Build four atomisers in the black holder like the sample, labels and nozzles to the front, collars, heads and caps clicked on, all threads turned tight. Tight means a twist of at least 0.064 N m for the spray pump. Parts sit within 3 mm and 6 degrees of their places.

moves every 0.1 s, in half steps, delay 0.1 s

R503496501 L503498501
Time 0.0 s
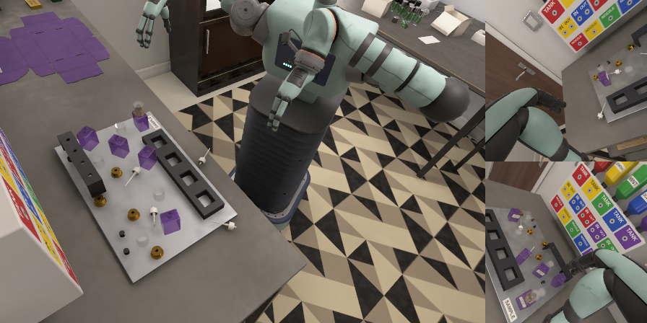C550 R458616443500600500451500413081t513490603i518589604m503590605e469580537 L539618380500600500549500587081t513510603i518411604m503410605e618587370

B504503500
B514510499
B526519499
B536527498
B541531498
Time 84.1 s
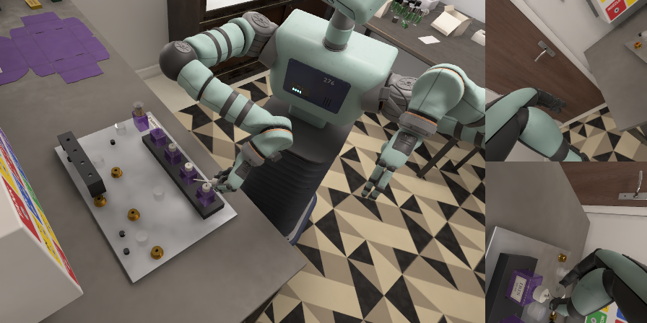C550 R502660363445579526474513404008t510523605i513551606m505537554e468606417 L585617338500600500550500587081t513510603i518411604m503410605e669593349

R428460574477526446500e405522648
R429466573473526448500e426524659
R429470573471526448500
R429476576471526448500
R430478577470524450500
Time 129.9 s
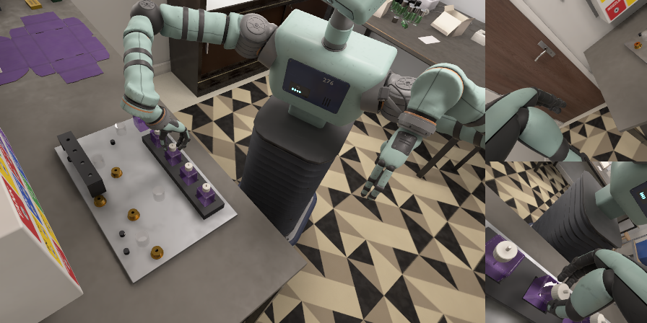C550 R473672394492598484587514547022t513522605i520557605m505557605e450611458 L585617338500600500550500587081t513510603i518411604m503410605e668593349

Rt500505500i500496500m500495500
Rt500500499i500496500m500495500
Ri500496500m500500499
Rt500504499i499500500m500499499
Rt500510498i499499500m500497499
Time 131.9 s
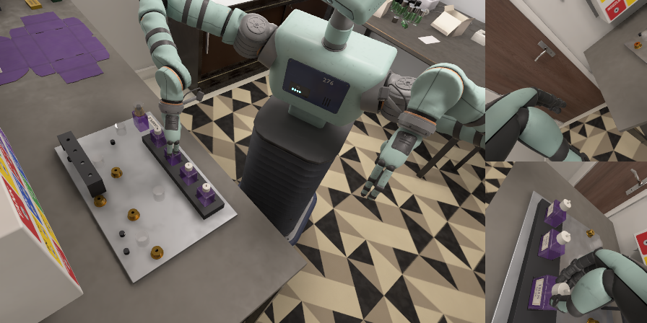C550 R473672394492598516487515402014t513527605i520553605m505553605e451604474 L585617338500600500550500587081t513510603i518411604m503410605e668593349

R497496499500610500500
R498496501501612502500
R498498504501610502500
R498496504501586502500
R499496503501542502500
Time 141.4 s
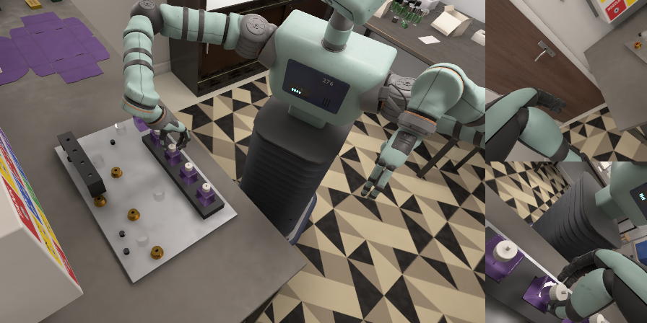C550 R473672394493598484587514547027t513519604i520559605m506559605e450611458 L585617338500600500550500587081t513510603i518411604m503410605e668594349

Rt500505500i500496500m500495500
R501496502
Rt500505500i500496500m500495500
Rt500504500i500496500m500495500
Rt500499500i500496500m500495500
Ri500495500m499500500
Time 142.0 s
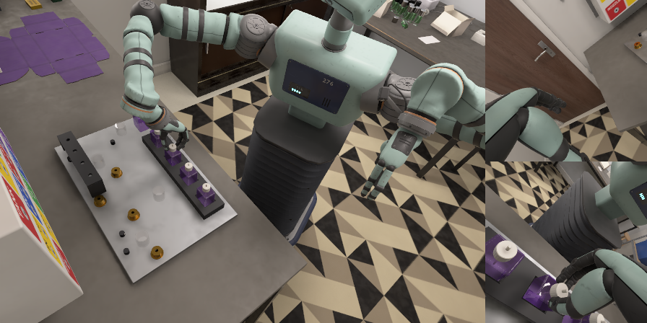C550 R473672394493598484587514547017t513524605i520554605m506553606e450611458 L585617338500600500550500587081t513510603i518411604m503410605e668594349

Rt500504499i500499500m500499499
Rt501511497i499499499m500497498
Rt501513497i499498499m500495498
Rt500509498m500496499
R503498501500524500500t500509498i499496499m500495498
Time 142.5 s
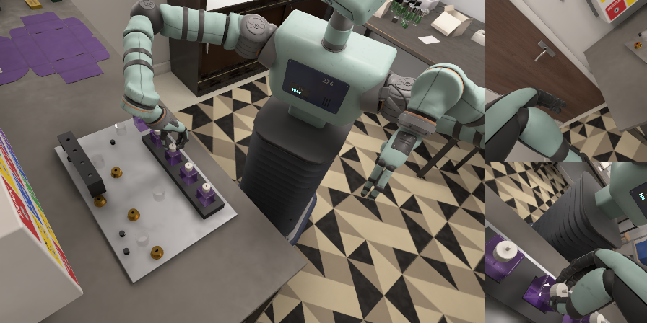C550 R473672394493598484587514547015t513525604i520553605m505553605e450611458 L585617338500600500550500587081t513510603i518411604m503410605e668594349

R503498501500568500500e499488533
R503498501498600501500
R502496499498608501500t501510497
R502496499500610500500t502511497i500496499m499494498
R502498499500610500500t502513496i500495498
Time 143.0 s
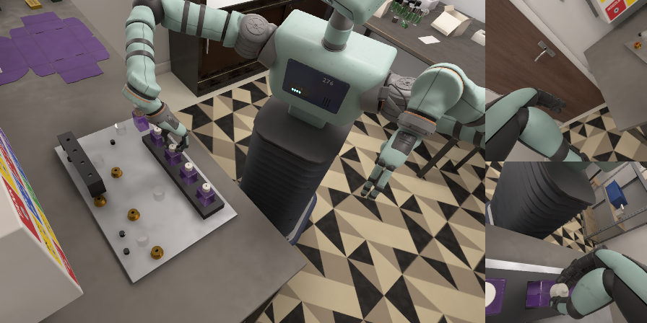C550 R473672394484598492598515486015t512525604i520553605m506553605e450608468 L585617338500600500550500587081t513510603i518411604m503410605e668593349

R501496497498610501500m499493497
R501496497497610499500
R499496498499610498500
R499496498500608500500
R499496498498610501500e498494478
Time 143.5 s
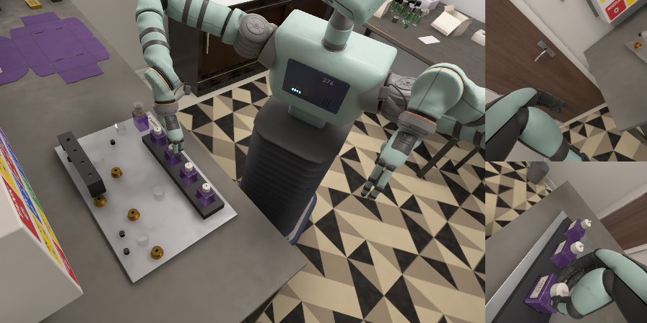C550 R473672394486598512528516405014t512526604i520553605m505552605e451603477 L585617338500600500550500587081t513510603i518411604m503410605e668593349

R499496498498610501500
R497496499498610501500
R498496501498612501500
R497496502500612500500
R497496502500610500500
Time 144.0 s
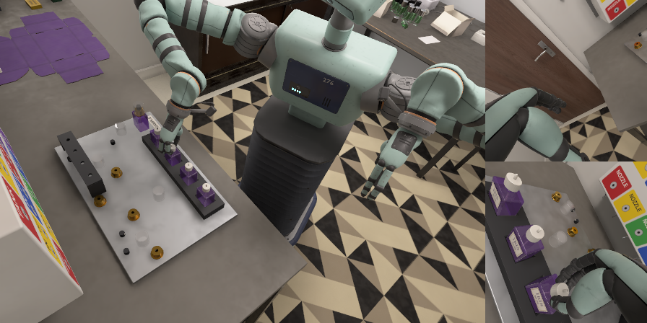C550 R473672394503598518432515428014t512526604i521553605m505552605e451603463 L585617338500600500550500587081t513510603i518411604m503410605e668593349

R499496503501584502500
R501496502501542502500
hold
hold
hold
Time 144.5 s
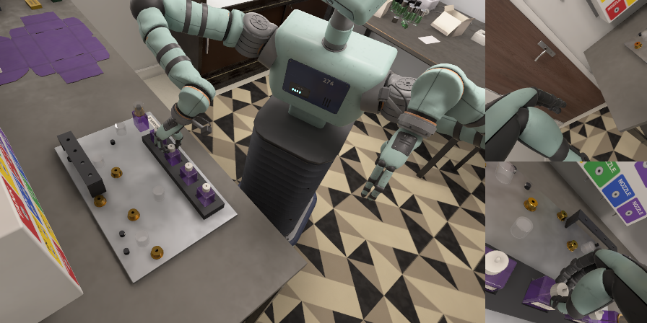C550 R472672393510598514406514469014t512526604i521553605m505552605e451602455 L585617338500600500550500587081t513510603i518411604m503410605e668593349

hold
Rt502509498m500495499
R501498502500498500500t501503500i500499500m500498500
Rt500499500i500501500m500501500
R502496503500490500500t500499500i500502500
R504496502500452500500t500499500i500502500m500502500e495500526
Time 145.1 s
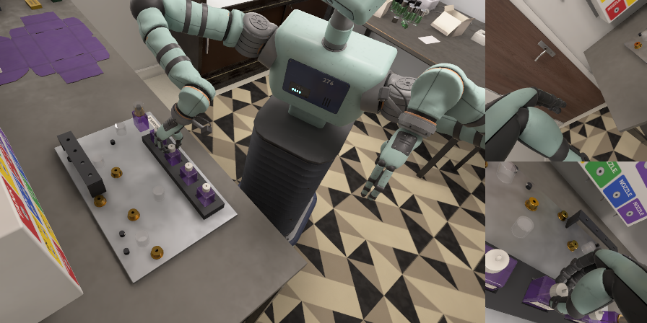C550 R472672393510598515407515467017t512524605i521554605m505553605e451602455 L585617338500600500550500587081t513510603i518411604m503410605e668593349

R503498501500412500500t500498500i500502500m500503500
R503498501500396500500t500496500i500503500m500504500
R504496502500392500500
R505496504500390500500m500502500
R504496502499390498500i500502500m500502500
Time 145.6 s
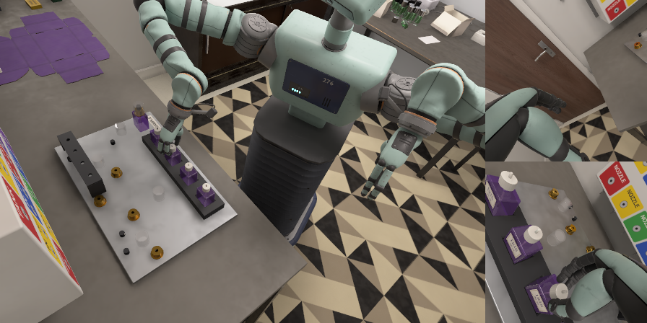C550 R473672394495598519463516408025t512520605i521557605m505557605e451603472 L585617338500600500550500587081t513510603i518411604m503410605e668593349

R504498502499390498500
R501498502499392498500i499501500
R501496502499392498500
R502496503499390498500m501500500
R502496503500390500500
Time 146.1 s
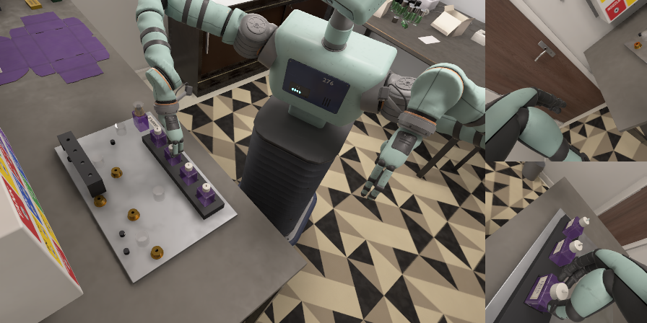C550 R473672394483598508551516416027t513520605i520559605m505559605e451603477 L585617338500600500550500587081t513510603i518411604m503410605e668593349

R500496504500390500500e490518457
R501498506499390498500
R503498505499390498500
R500498504500392500500e498518438
R499496503501398502500
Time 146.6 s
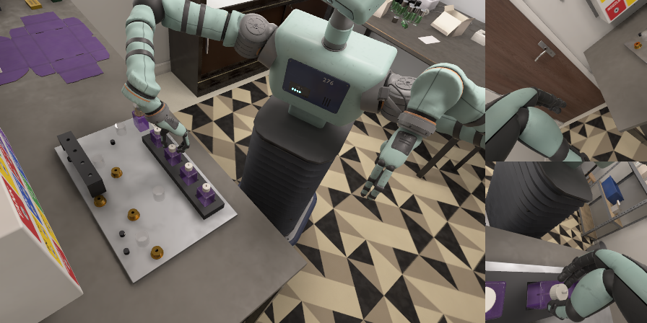C550 R473672394487598488598514511027t512520605i520559605m506559605e450609463 L585617338500600500550500587081t513510603i518411604m503410605e668593349

R501496502501436502500
R501498502
hold
hold
hold
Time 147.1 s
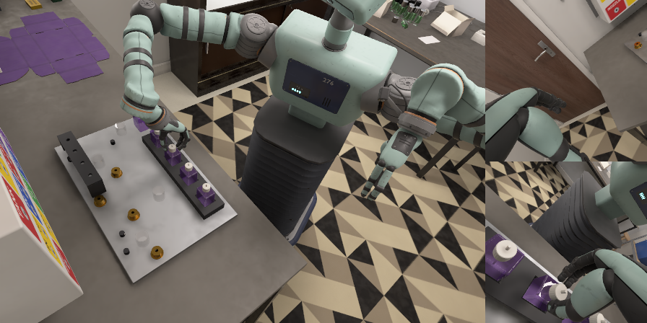C550 R473672394493598484587514547027t512520605i520559605m506559605e450610458 L585617338500600500550500587081t513510603i518411604m503410605e669593349

hold
Rt500505500i500496500m500495500
hold
Rt500505500m500495500
Rt500505500i500496500m500495500
Rt500499500m500495500
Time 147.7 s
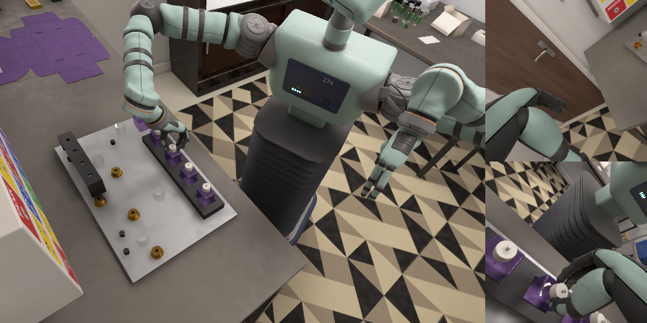C550 R473672394492598484587514547018t513524605i520555605m506554605e450610458 L585617338500600500550500587081t513510603i518411604m503410605e669593349

Ri500496501m499500500
Rt500505499i500501500m499498499
Rt501512497i500499499m500497498
Rt501516496i499497498m500494497
Rt501513496i499495498m500493497
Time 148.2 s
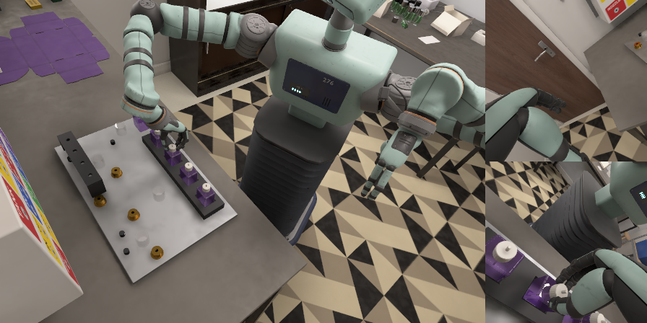C550 R473672394492598484587514547016t513525604i520554605m505553605e450610458 L585617338500600500550500587081t513510603i518411604m503410605e668593349

R501496502500524500500
R503496501500568500500
R503496501498598501500
R503496501498608501500t501513496i499494499m499492497e502478557
R502496499498610501500
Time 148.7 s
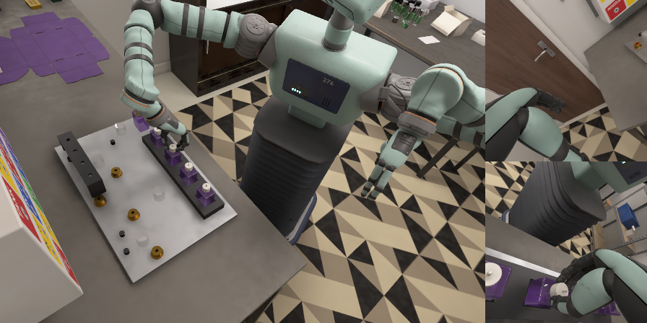C550 R473672394485598491599515496015t513526604i520553605m505553605e450607468 L585617338500600500550500587081t513510603i518411604m503410605e669593349

R501496497500610500500
R501496497499610498500m500492497
R501496497498610501500
R499496498498608501500
R499496498498610501500
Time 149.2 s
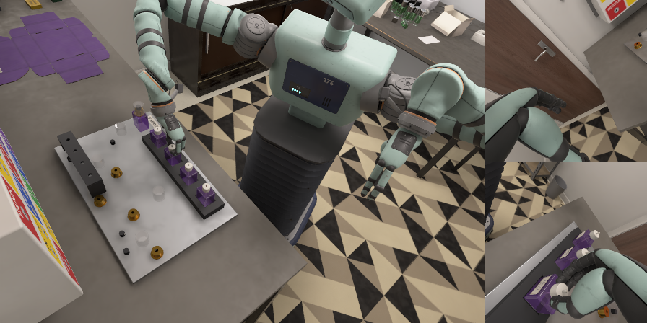C550 R473672394483598509546516413015t512526604i520553605m505553605e452603477 L585617338500600500550500587081t513510603i518411604m503410605e668593349

R499496498498610501500
R499496498498610501500e495498461
R497496499498610501500
R498496501500610500500
R499496503500610500500
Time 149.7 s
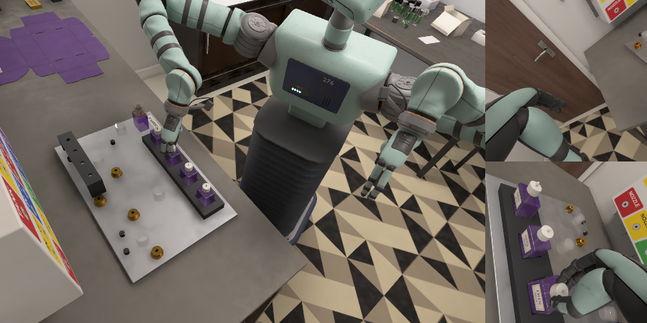C550 R473672393499598518449515415014t512526604i520553605m505553605e451603467 L585617338500600500550500587081t513510603i518411604m503410605e668593349

R497496502501610502500
R498496504501586502500
R502496503501542502500
hold
hold
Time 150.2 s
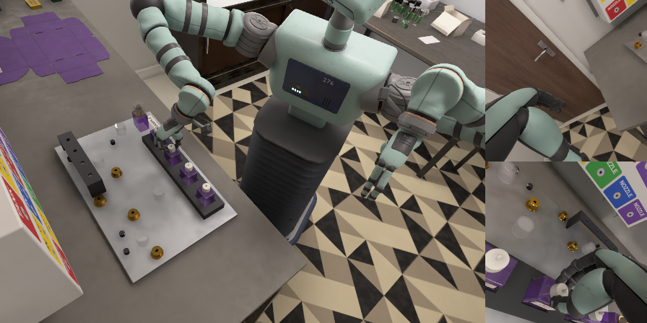C550 R473672393510598514406514468014t512526604i520553605m505553605e452601455 L585617338500600500550500587081t513510603i518411604m503410605e669593349

hold
hold
Rt502510498i499496499m500494498
Rt501503499i500499499m500498499
R501496502500498500500t500499500i500501500m500501500
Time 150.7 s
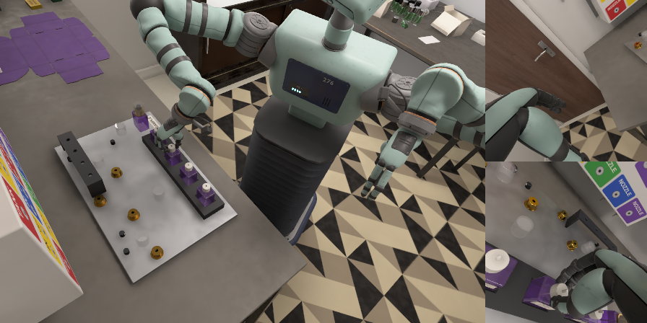C550 R473672393510598515406514468015t512525605i520553605m505553605e452601454 L585617338500600500550500587081t513510603i518411604m503410605e669593349

R501496502500490500500t500499500i500501500m500501500
R503498501500452500500t500499500i500502500m500502500
R503498501500410500500t500498500i500503500m500502500e492508561
R504496502499392498500t500495500i500505500m500505500
R504496502499388498500i500504500
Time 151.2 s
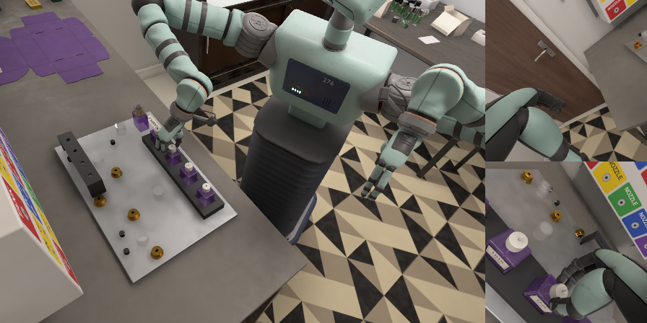C550 R473672393501598519438515423022t512522605i520557605m505556606e451603466 L585617338500600500550500587081t513510603i518411604m503410605e669593349

R504496502500388500500t500497500
R502498503500388500500
R504498502499388498500t501500500
R502496503499388498500
R500496504497388499500
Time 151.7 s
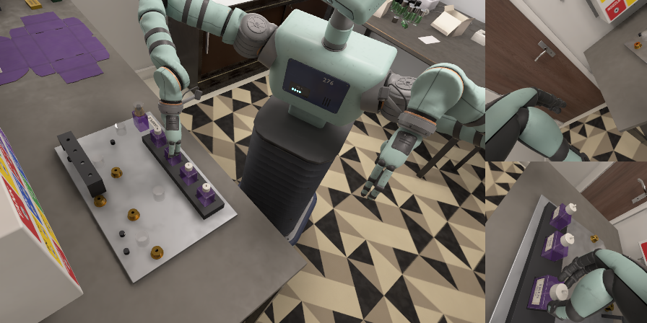C550 R473672394486598513526516405028t512519605i520559605m505559606e451603476 L585617338500600500550500587081t513510603i518411604m503410605e668593349

R502496503497388499500
R502498503499388498500
R502498503500388500500e490518452
R502496503500388500500
R500496504500390500500
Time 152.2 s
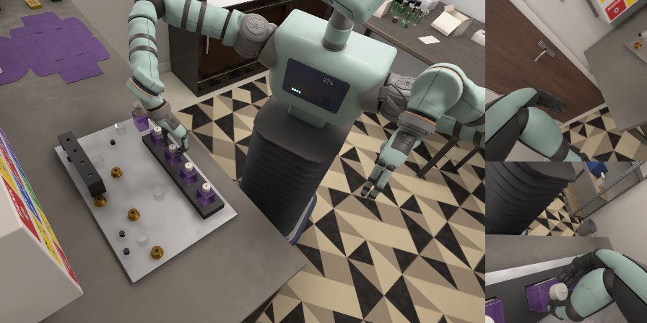C550 R473672394484598491598515486028t513519605i520559605m505559606e450607468 L585617338500600500550500587081t513510603i518411604m503410605e668593349

R500498504500388500500
R500498504501396502500
R499496503501436502500e504504456
R498496501501478502500
hold
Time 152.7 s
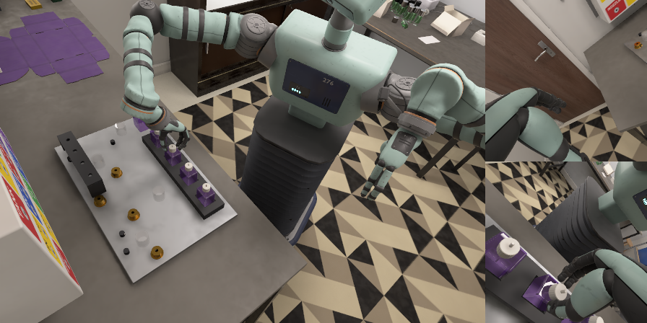C550 R473672394494598483583514553028t513519605i520559605m505559606e450610457 L585617338500600500550500587081t513510603i518411604m503410605e669593349

hold
hold
hold
Rt500506500i500496500m500494500
hold
Rt500506500i500496500m500494500
